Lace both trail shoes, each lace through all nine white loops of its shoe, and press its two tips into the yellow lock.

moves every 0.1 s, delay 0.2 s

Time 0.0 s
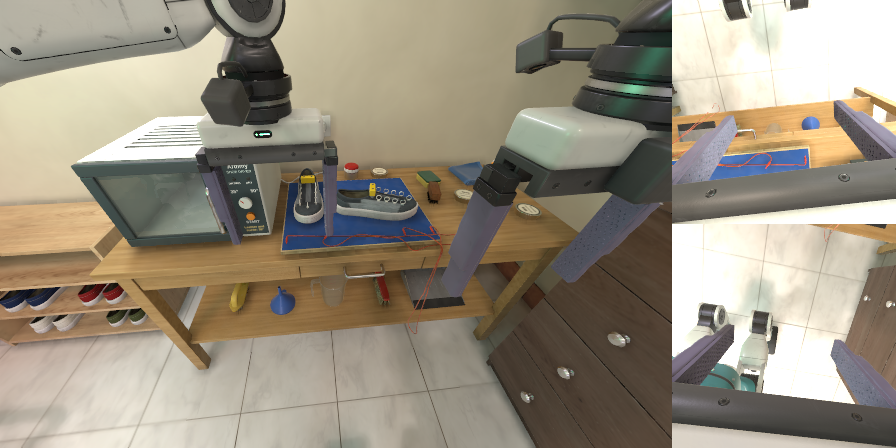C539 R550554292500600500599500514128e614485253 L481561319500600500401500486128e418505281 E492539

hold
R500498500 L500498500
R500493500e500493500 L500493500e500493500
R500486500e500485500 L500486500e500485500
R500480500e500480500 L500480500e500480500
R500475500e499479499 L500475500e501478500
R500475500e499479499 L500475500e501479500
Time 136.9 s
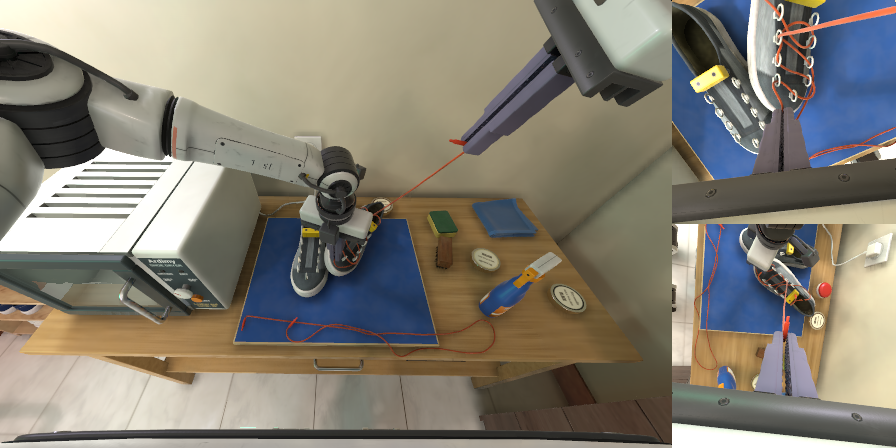C549 R549544323479593531503469595005e619520276 L502620331500599511593504465001e437520302 E500549

R522517469492499499500 L511495515498500500500
R521519469492499500500 L510496514
R518518472493499500500 L508496512500501500514
R511511483496499499500 L505497507
L501499503500500500500
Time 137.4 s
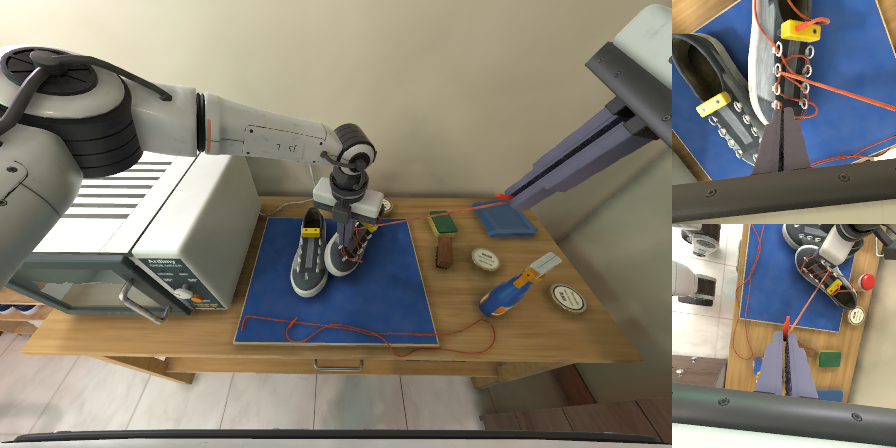C549 R561554304479596516500483599005e631527260 L508616339500600508593503464001e444524303 E500549

hold
R500500500
hold
hold
L500500500
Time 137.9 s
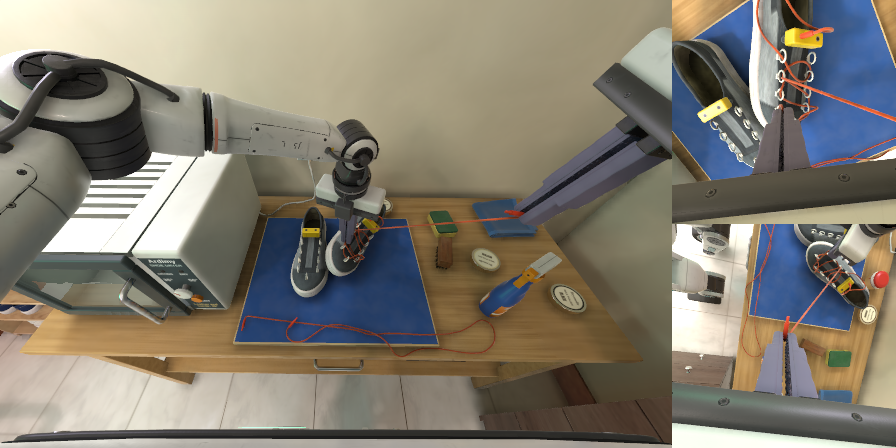C549 R562555302480597515499484599005e631527259 L508616340500600508593503464001e445524303 E500549

hold
hold
R500499500 L500499500
R504494496 L497492500
R508488492 L493483500
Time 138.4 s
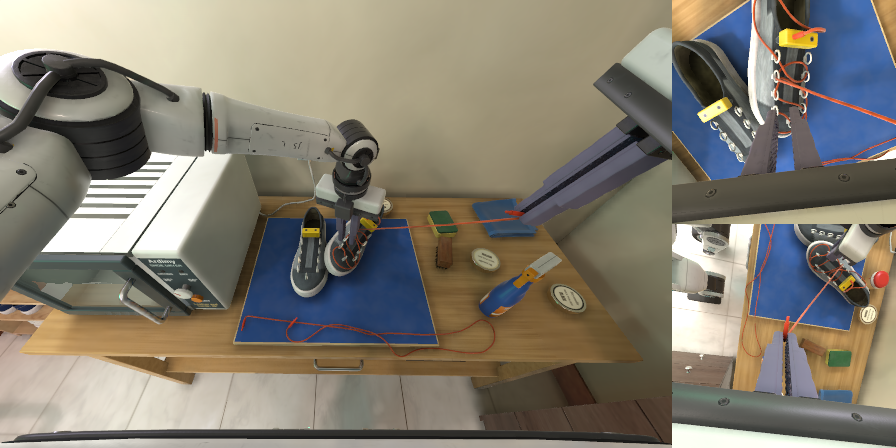C549 R562555302480597515499484599005e631527259 L508616340500600508593503464015e445524303 E500549

R510486490 L491480500
R510486490 L492482500
R510487491499500500500 L496489500
R509487491
R506492494 L500500500
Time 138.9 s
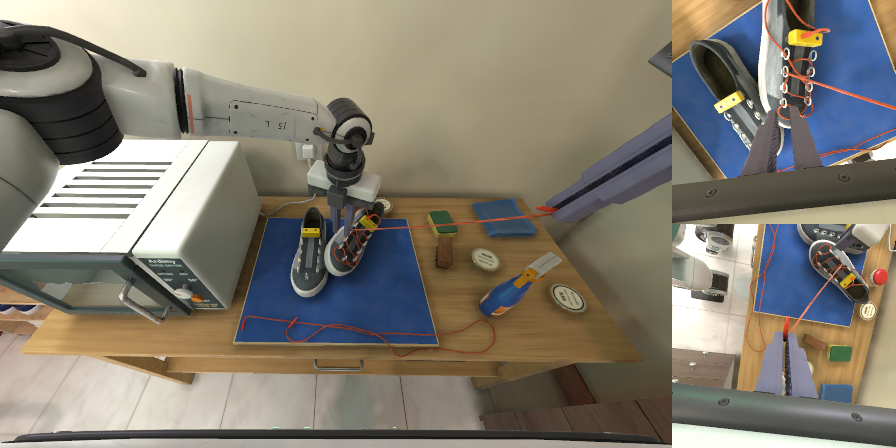C549 R567549298480597515499484599005e633526256 L505608340500600508593503464015e441519302 E500549

hold
hold
hold
hold
hold
hold
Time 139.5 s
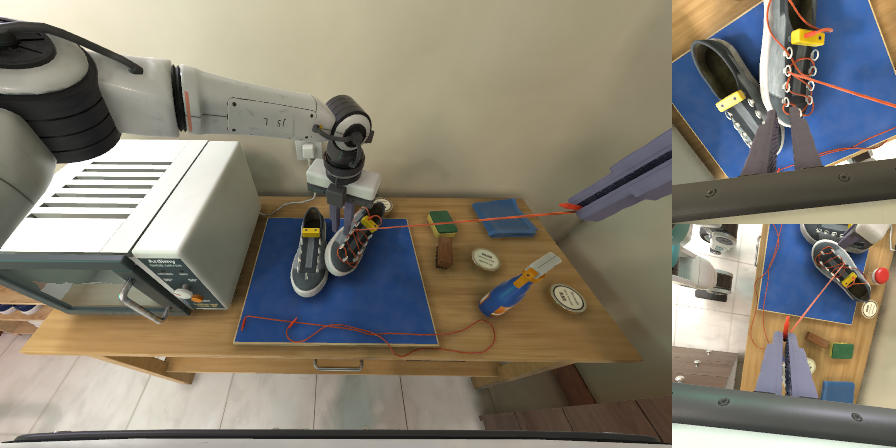C549 R569546296480597515499485599005e633526254 L505608340500600508593503464015e441519302 E500549

hold
R512509520502500500500
R525519539503501500500
R530523546504501500500 L500500500
R530524546505501500500
R528525546505501500500e501505497
R528527545505501500500 L502500501502501500540
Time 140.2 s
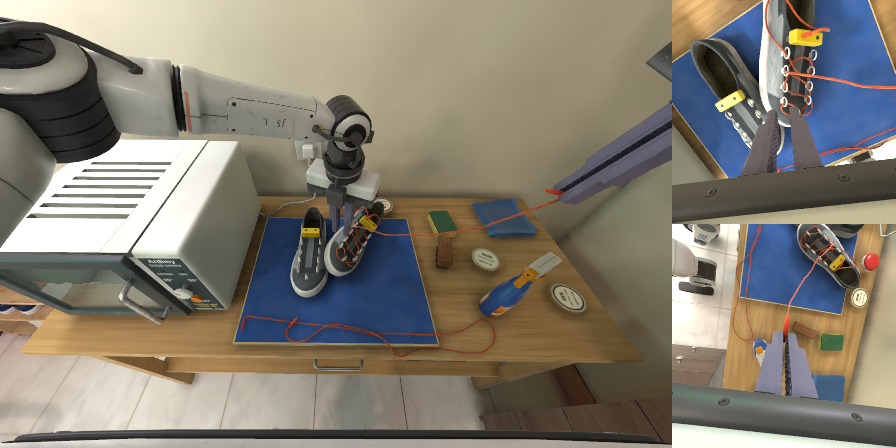C549 R579554312480596518500481598005e634529253 L504608340500600508593503464015e441519302 E500549

R528529544505501500500 L513501505511505502540
R527531542505501499500 L524501508520509504540e524484495
R525531540505502499500 L528503510524511505540e532483493
R523530537504502500500 L526505512525511506540
R519525531503501500500 L522510514524511507529e536504495
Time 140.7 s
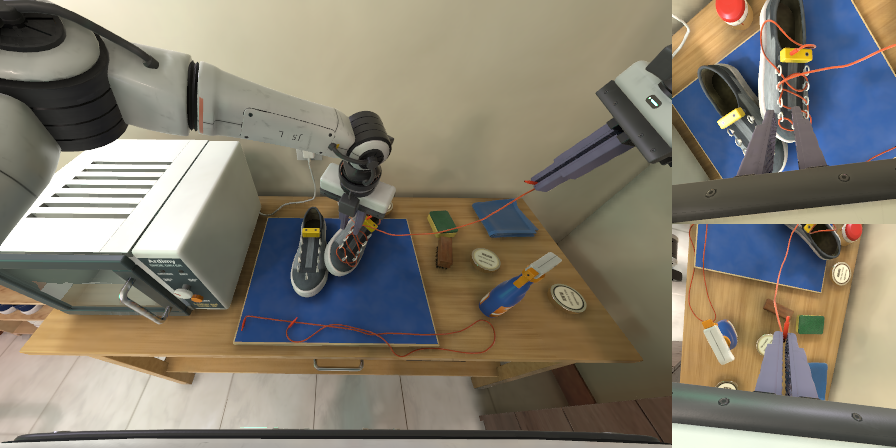C549 R595571338480594526502473596005e634534255 L513608343497594533588518456042e450514300 E500549

R514518524503500500500 L520514515524510508500e530522499
R507510513 L519515513523509508500e525534501
R502504504 L517511511520508507500e521534500
R501500500 L510506507512505504500e513520499
hold
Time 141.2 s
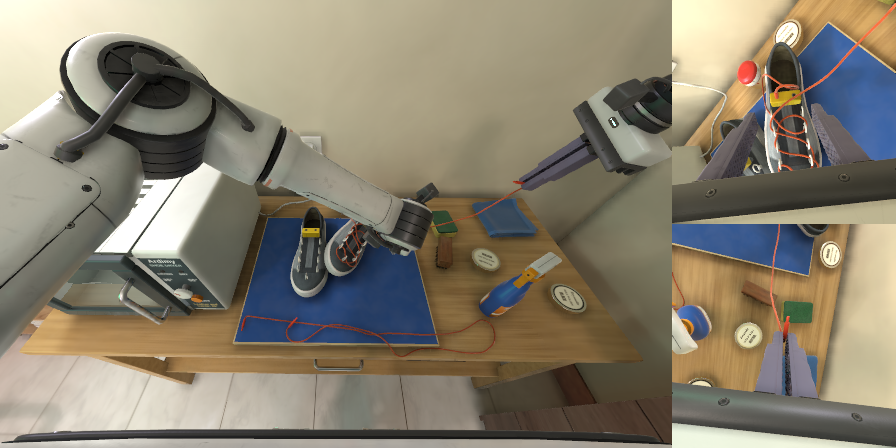C549 R601579348480593530502470595005e632537258 L524615350494571570574550455071e466525299 E500549

hold
L500500500500500500500
L500500500
hold
hold
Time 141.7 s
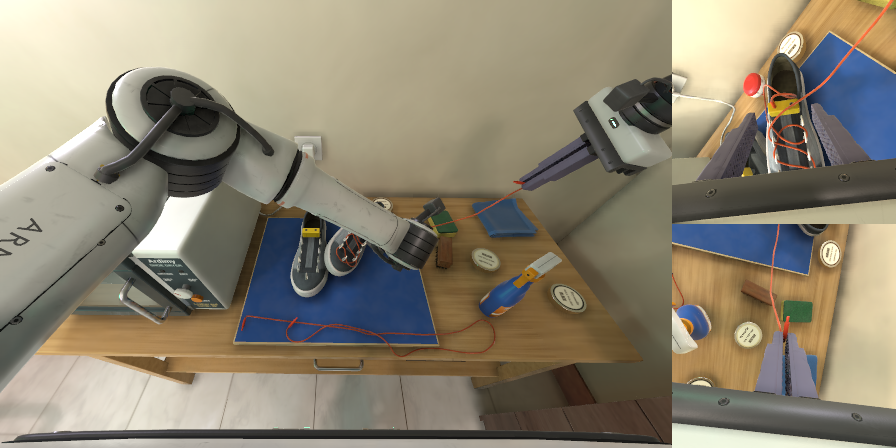C549 R602579348480593530502470595005e632537258 L525615351495568573573553456071e467526298 E500549

hold
R500493507
R500486514 L500501501
R499483516 L500505506e497509502
R499484515 L499510510e494519504
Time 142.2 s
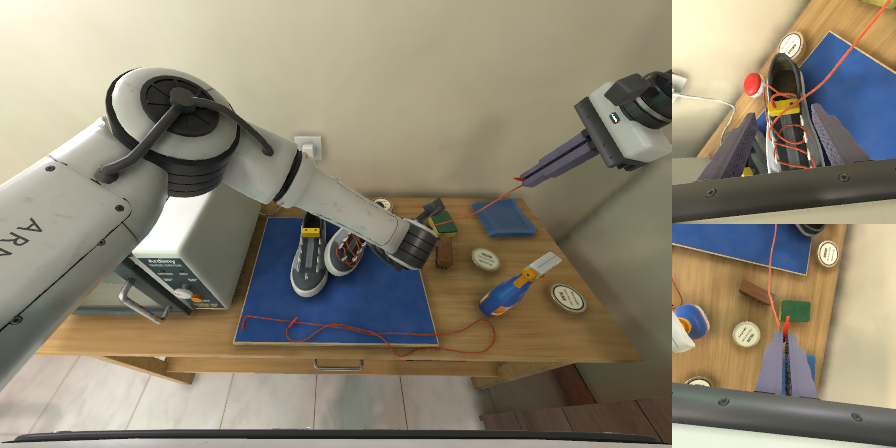C549 R602576351479593530502470595005e631536261 L525615351495568573573553456071e467526299 E500549

R500490509501501499500 L499511513e492522504
R500497503 L499511513e492523504
L499511512e492522502
L499509510e495519501
L499505506e496513501
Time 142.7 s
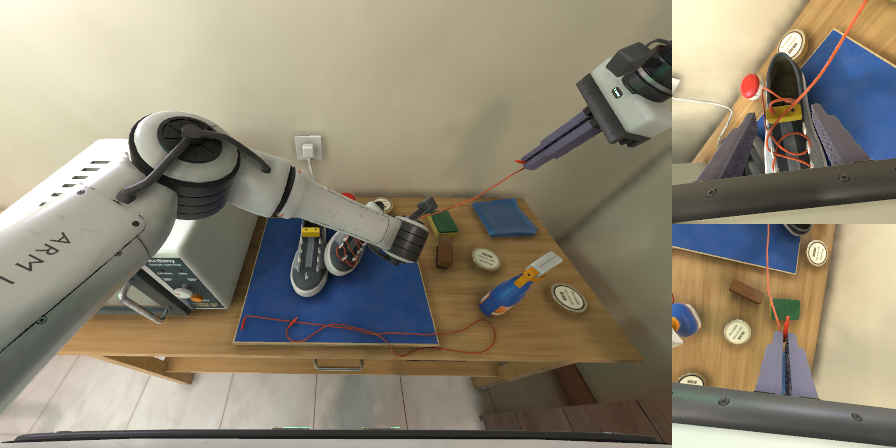C549 R601571355481593530503469595005e628534265 L524621358494568573573553456071e463538300 E500549

Re501500502 Le498506501
hold
L501499500500500500471
L500501500500500500500
hold
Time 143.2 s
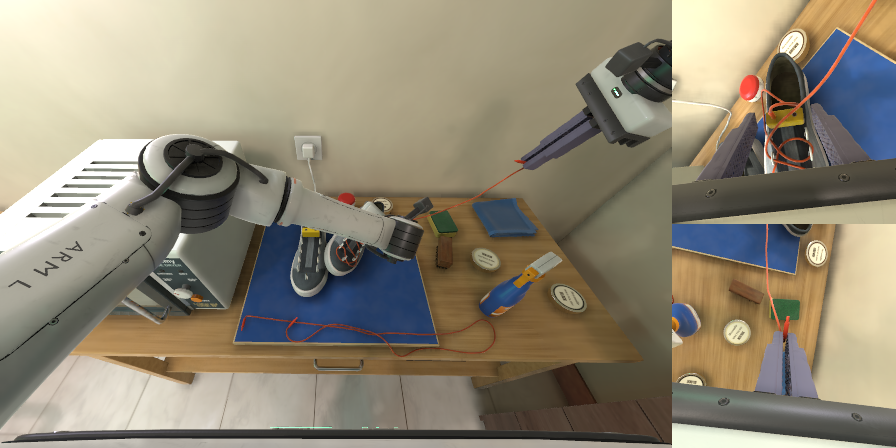C549 R601572355481593530502469595005e629534265 L524623359494568573573553456071e463541300 E500549

L500500500
hold
hold
hold
hold
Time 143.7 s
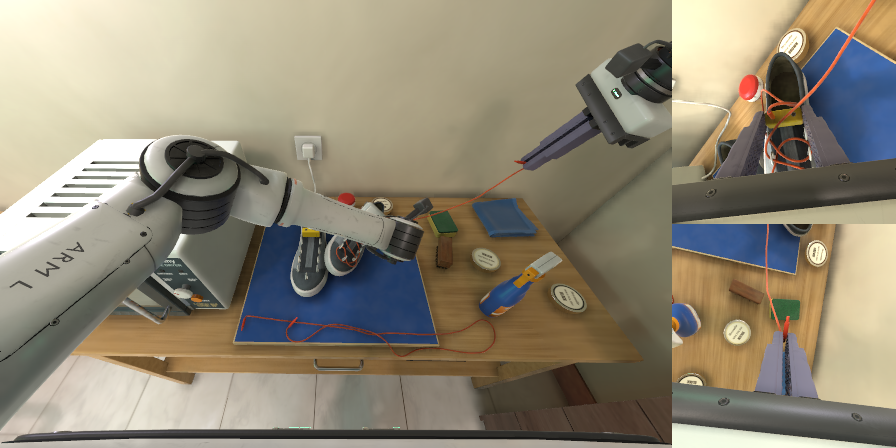C549 R601572355481593530502469595005e629534265 L524623359495568573573553456047e462541300 E500549

hold
hold
hold
hold
L500498500
hold
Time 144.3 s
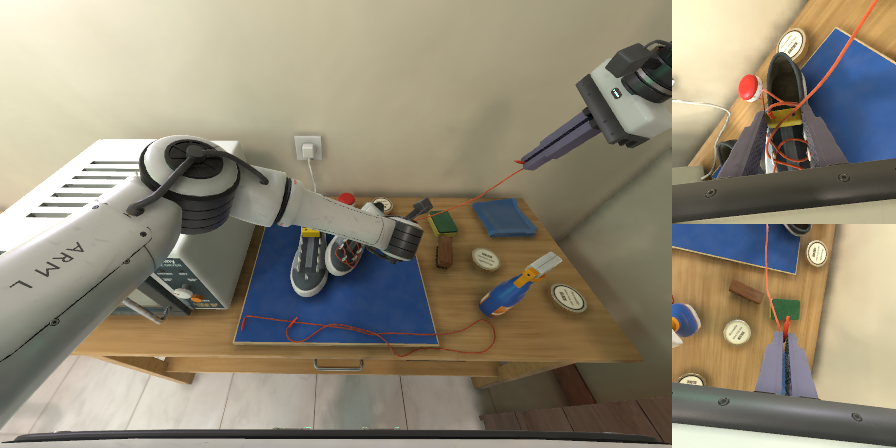C549 R601572355481593530502469595005e629534265 L524623359495568573573552456045e462541300 E500549

L500498499
hold
hold
L500499500
L500496499500497499500
L500490496499491496500
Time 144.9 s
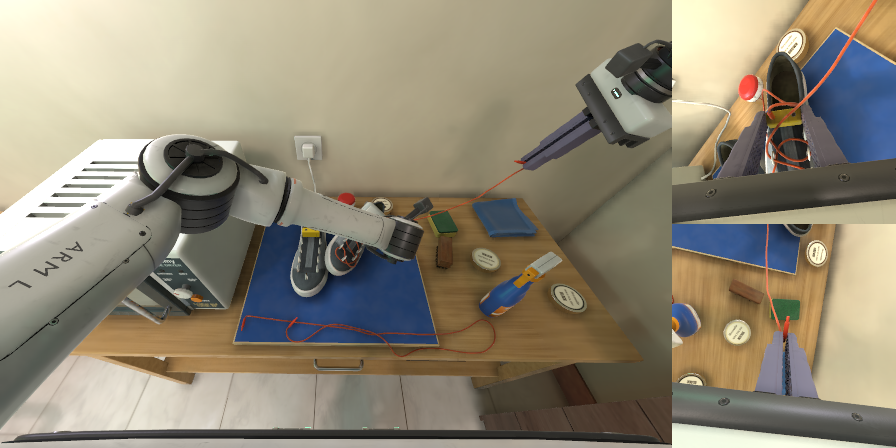C549 R601572355481593530502469595005e629534265 L524622359495568573573552456045e462541300 E500549

L500489495498488492500
L500494496497488490500
L499499496497488489500
L501500496497489489500
L501501496497490489500
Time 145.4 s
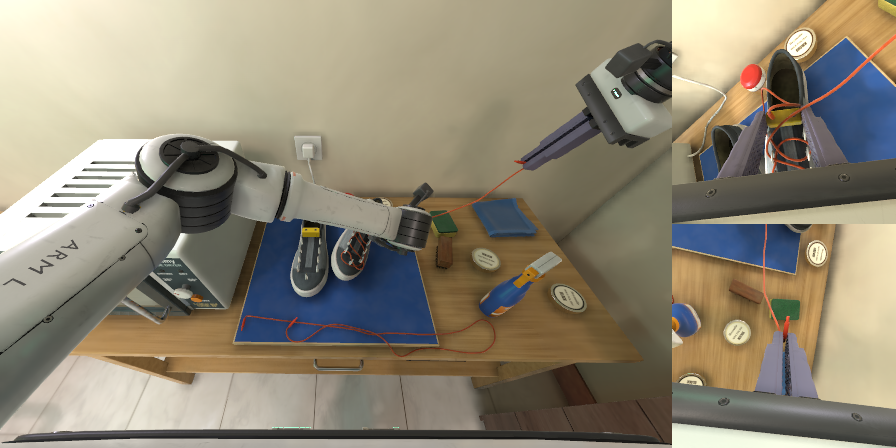C549 R601572355481593530502469595005e629534265 L524619357491572569586540469045e462541300 E500549

L501502496498490489500
L502503496499490488500
L502503496500490488500
L501504497500490488500
L502504498499490487500
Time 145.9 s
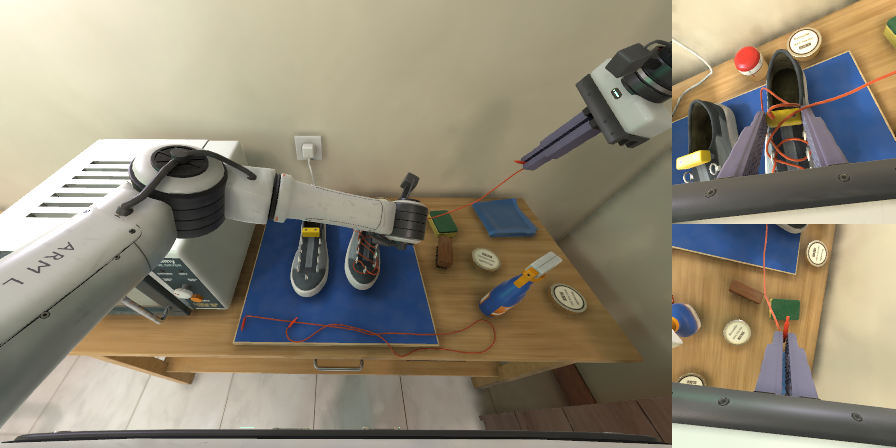C549 R601572355481593530502469595005e629534265 L525621355496577564598515489045e458545301 E500549

L502506498499493490500
L500510498500497495500
L500509498500499498526
L500506498
hold
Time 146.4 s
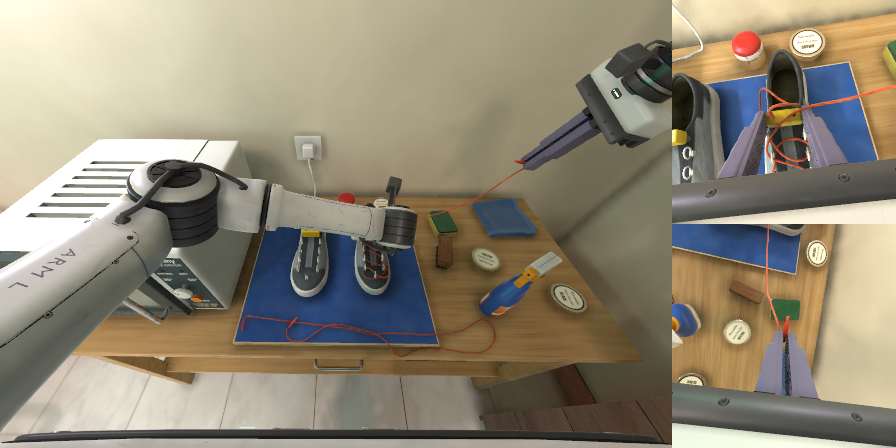C549 R601572355481593530502469595005e629534265 L526624355501577563600500499045e455548301 E500549

L499504497499500501500
hold
hold
L500495496
L500486489e496489502
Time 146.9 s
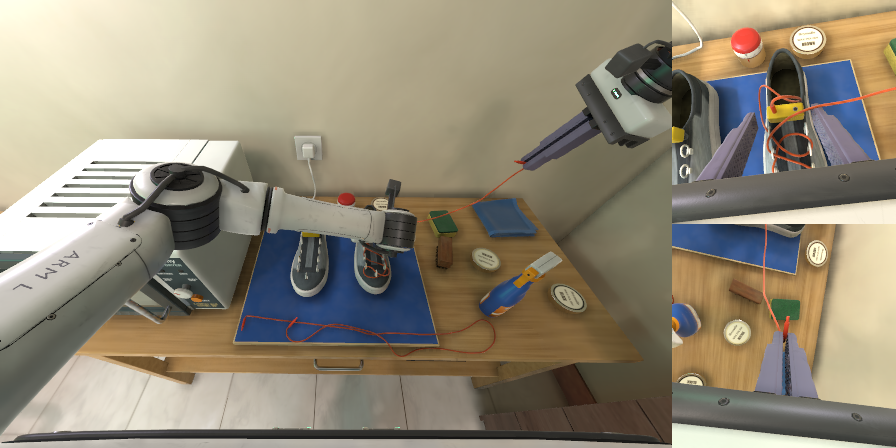C549 R601572355481593530502469595005e629534265 L526626354500578563600500500071e455549301 E500549

L500479484e497484503
L500478482
L499484486
L500492495
hold
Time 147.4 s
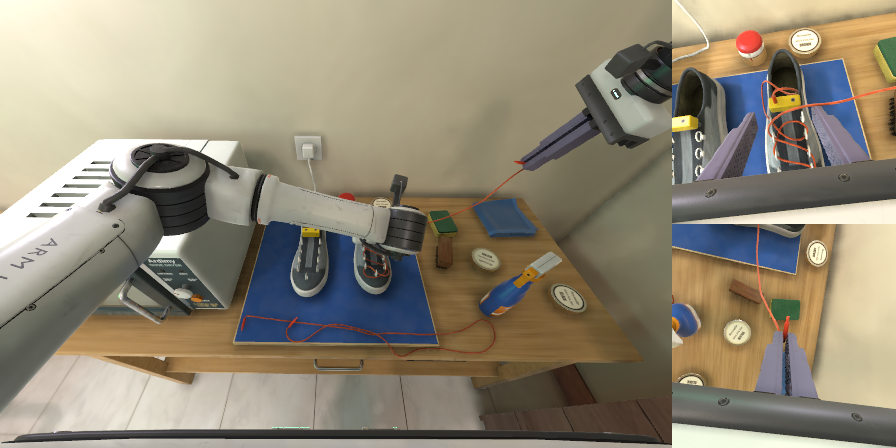C549 R601572355481593530502469595005e629534265 L526617347500578563600500499071e454544302 E500549

L500500500
hold
hold
hold
hold
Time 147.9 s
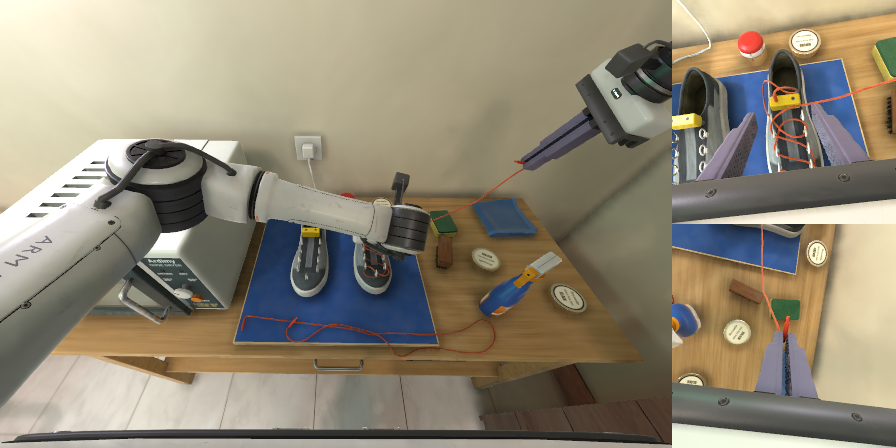C549 R601572355481593530502469595005e629534265 L526616346500578563600500499071e453543302 E500549

L500501501
hold
L500501500
hold
hold
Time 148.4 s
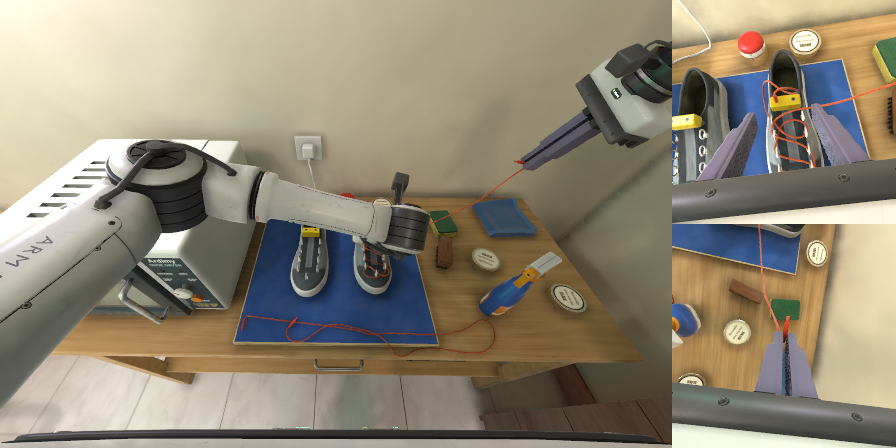C549 R601572355481593530502469595005e629534265 L526616347500578563600500499071e453543302 E500549

hold
hold
hold
hold
hold
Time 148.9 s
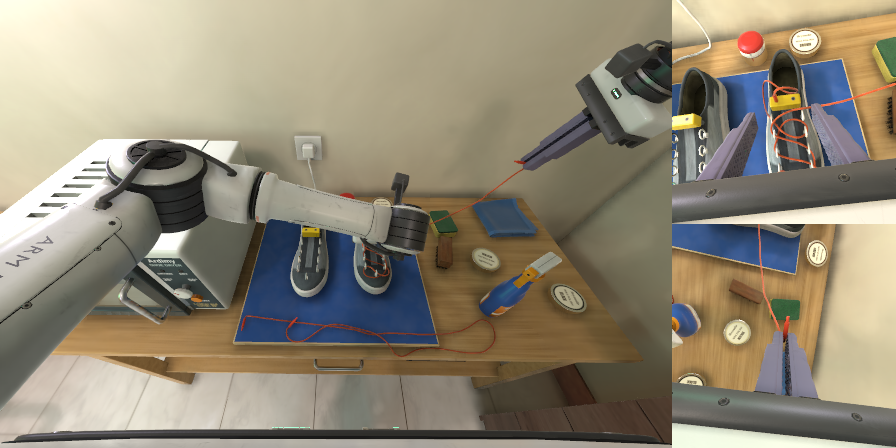C549 R601572355481593530502469595005e629534265 L526616346500578563600500499071e453543302 E500549

hold
hold
hold
hold
hold
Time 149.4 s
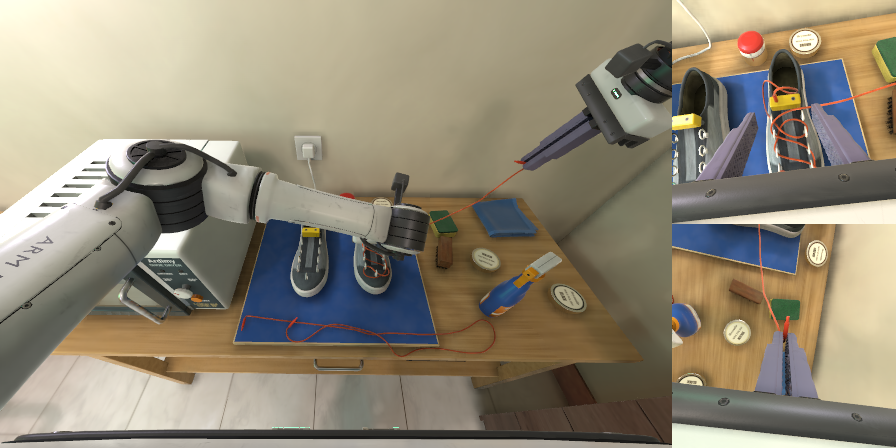C549 R601572355481593530502469595005e629534265 L526616346500578563600500499071e453543302 E500549

L495497497500514502460
L489494494500528504460
L485494494500533505460
R498496499 L486497495500534505500
R488480492e500499499 L487500495499533505500e456482496
R474462485e498489503 L486501496499533505473e462481493
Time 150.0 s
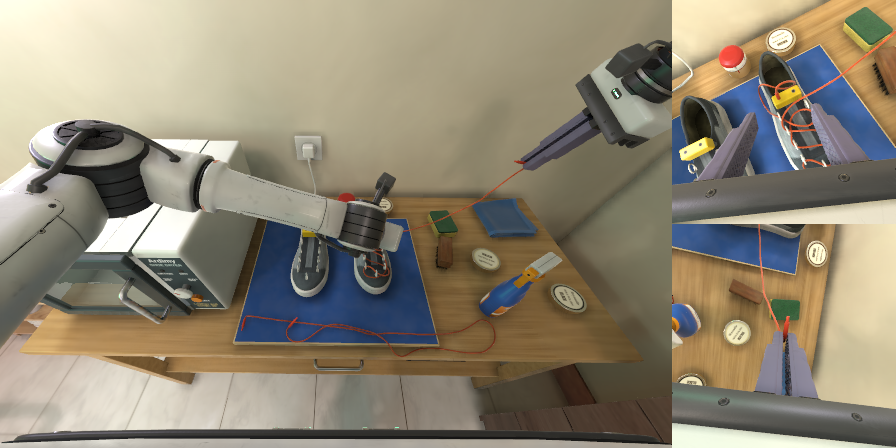C549 R601571355481593530503469595005e629534265 L520614344523578558588508454048e433537303 E500549

R467455482e495483505 L484504497500533505500e468482493
R466456483 L483507497499532505500
R469464488501500500500 L486506499499529504500e486479494
R471471492502501499500 L488504499500525504500e495479496
R472474494503502498500 L489504500501522504500
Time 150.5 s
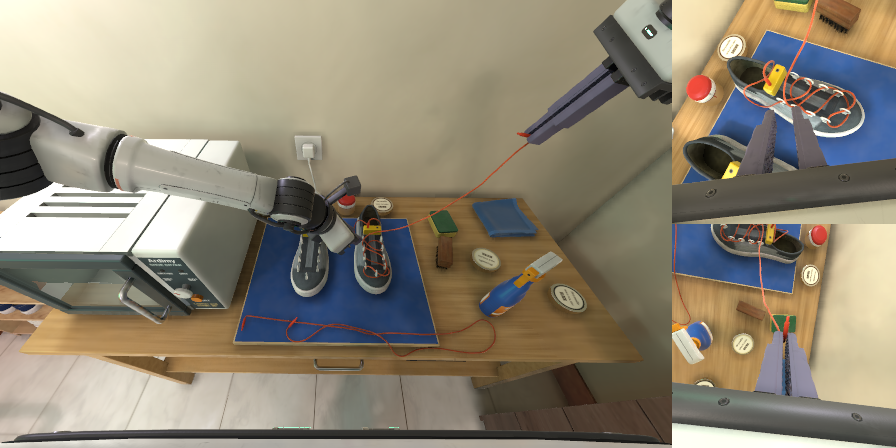C549 R586551347481593531503469595005e627528267 L512616342543582538550513414021e419528300 E500549

R472475496504502498500 L488505500500522504500e488509497
R471475497504501498500 L488506499500522503500e480528496
R471479497503501498500 L489505497500521503500e482533496
R478500498503502498500 L492503498500513502500
R487524500504502498500 L498501499500505501500
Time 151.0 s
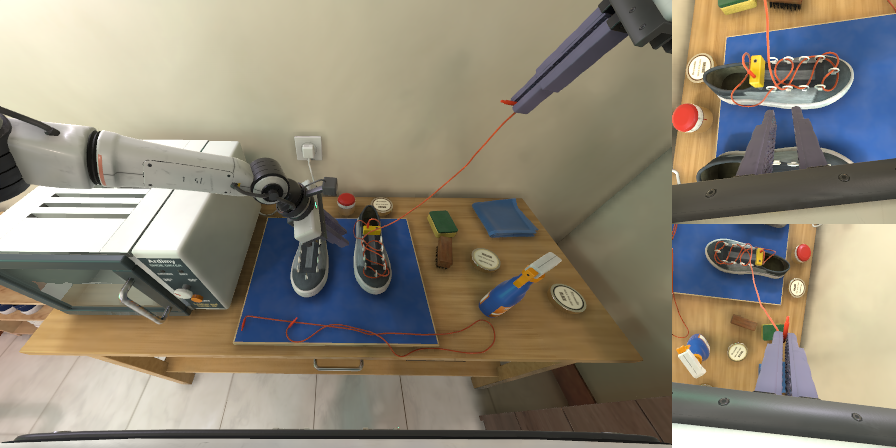C549 R570537344486591538504462592005e621521273 L506619342550585518510515402021e413529298 E500549

R495544502504501500500
R497554504503500501500
R492556506504500502500
R486554508505500502500
R485552516505499501500
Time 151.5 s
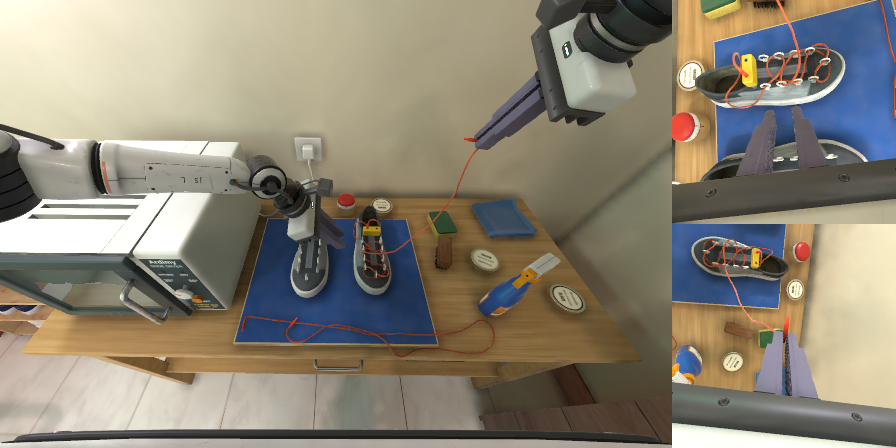C549 R564556345488589545506456590005e623528272 L505620342550585514502515401021e410535297 E500549

R486549526504499501500
R490544536502500501500e488515515
R493540542
R493540540500500500500
R491545532498499501500 L502500501500499500495
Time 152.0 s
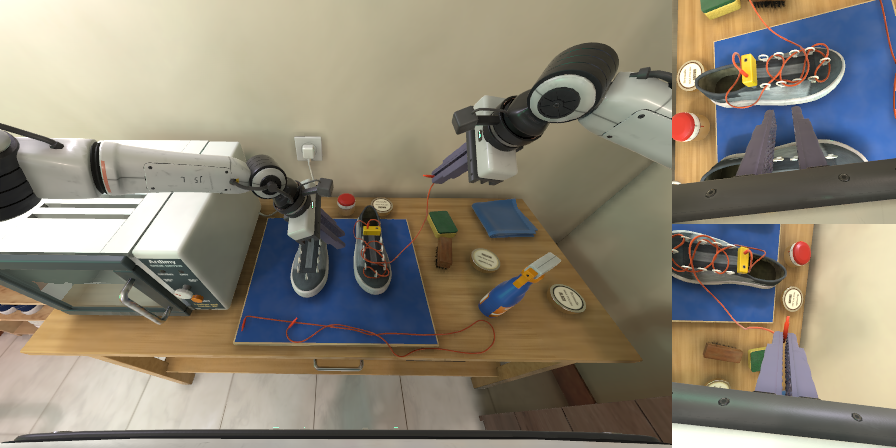C549 R557585361486586550506451587005e620540277 L505620342550585514501515401021e410534297 E500549

R487551513492494503500 L514499504501496501500
R484555493484490505500 L527497507502493503500
R484554480482489506500 L532497508503492505500
R484552473482489506500 L530499508503492504500
R487546470483488507500e489517504 L526502507503492503500e536490507
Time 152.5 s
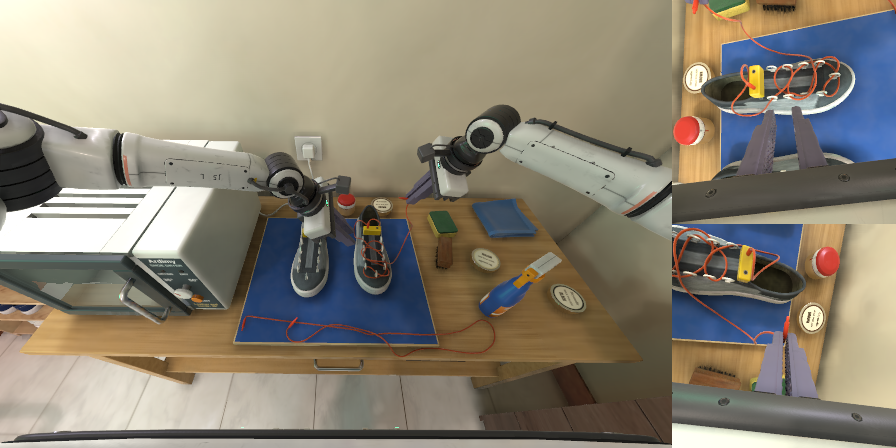C549 R549614365475593529497470595005e610551285 L514619344545587520509518402016e422531301 E500549

R488538471485487509500 L522506505502493503500
R487527478490490508500 L517509502502494503500
R485517486495495504500 L511510501501496502500
R489507493498498501500 L505506501501498501500
hold
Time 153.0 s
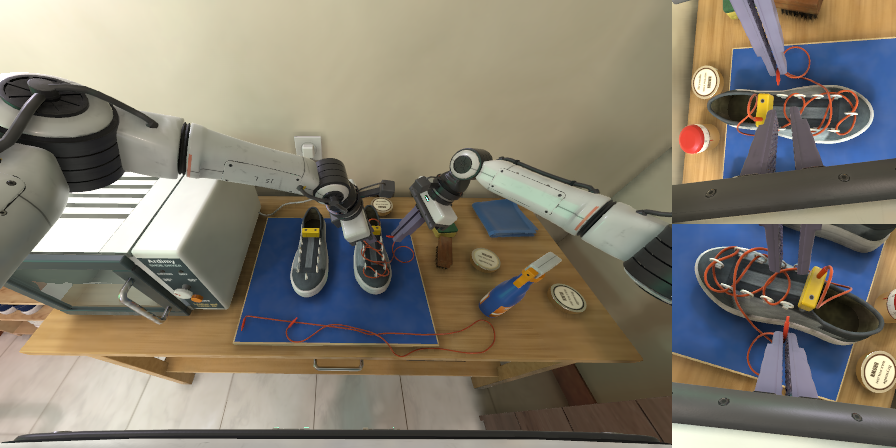C549 R542632352461592501481491598005e604560286 L525622347537589528520522405016e438529303 E500549

hold
hold
R498499500 L501502501500500507493
R496498500 L503504501500500515500
R495498499 L504504501501500518500
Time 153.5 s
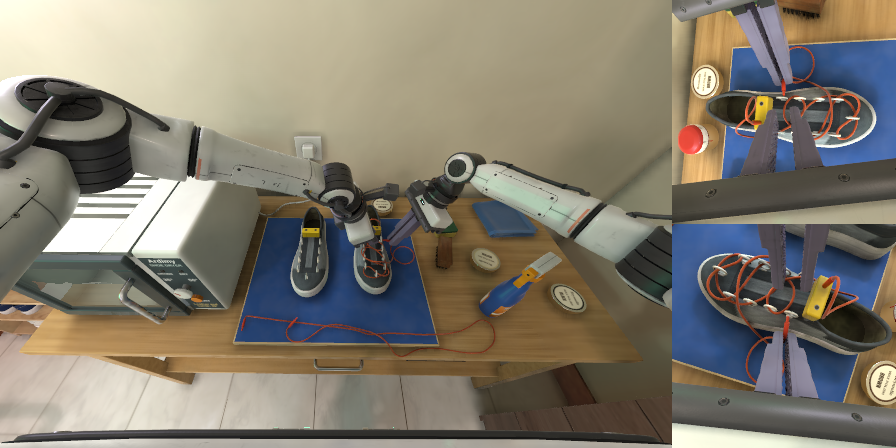C549 R541633351461592500481492598005e604560286 L526623347533590529520523405016e441528303 E500549

R495498499 L503503501501500519500
R495498499 L502503502501500519500
R494497498 L502503501500500517500
R495498499 L503504501500500510500e524514494
R495497499 L503506502e508513498
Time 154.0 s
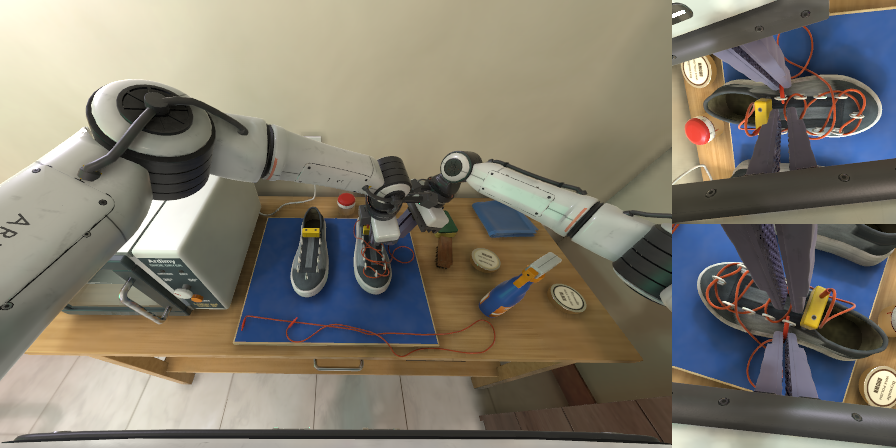C549 R538632351461592500481491598005e603560287 L527625348503596529511529405009e460529301 E500549

R496498499 L502508503e501512500
L503507502e502510500
L502504501e501505499
Le500501500
hold
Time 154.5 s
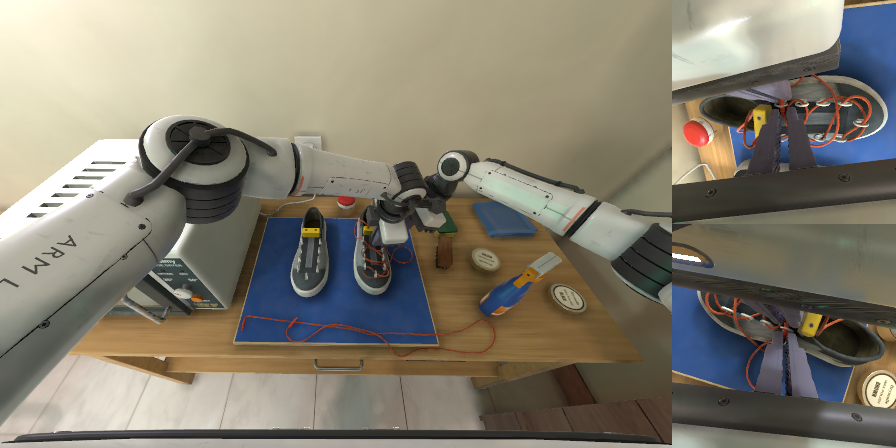C549 R536631350461592500481491598005e603560287 L529628348498596529509529405009e467536299 E500549

L500500501501500500491
R500500500
hold
hold
hold
